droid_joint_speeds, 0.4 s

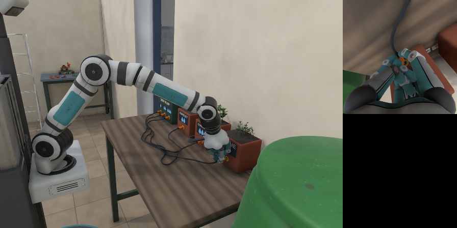R joints 30 29 85 16 48 -40, 666 -290 852, 37 2 -93, 93 3 37, 23, tips 0 32 89, 13 -12 149, -8 -14 107, 3 -11 123, -6 -15 146. Torso joints 460. Base. Camera 95 -908 1338, 45 83 -34, 88 -47 2

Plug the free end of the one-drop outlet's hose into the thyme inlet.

[0.06, -0.13, 0.34, 0.76, -0.56, -0.65, 0.80, 0.000, 0.000, 0.000, -0.001, -0.007, 0.001, 0.000, 0.000, 0.000, 0.000, 0.000, 0.000, 0.000, 0.000, 0.000, 0.000, 0.001, 0.000, 0.002]
